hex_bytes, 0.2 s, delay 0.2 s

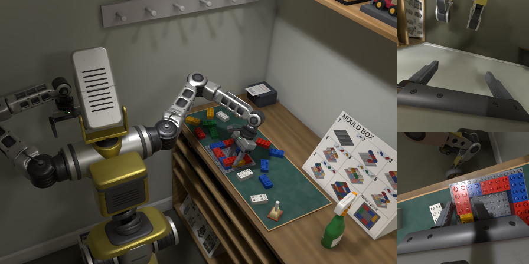R 183 1163 1269, -38 91 -17, -40 0 92, 46. L -487 1041 1285, 0 100 0, -89 0 -46, 110. Base. Camera 1216, 2 63 78, 100 -3 0

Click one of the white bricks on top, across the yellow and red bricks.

80B7FE7E67F97F67FD95F800800800800800800000800800800
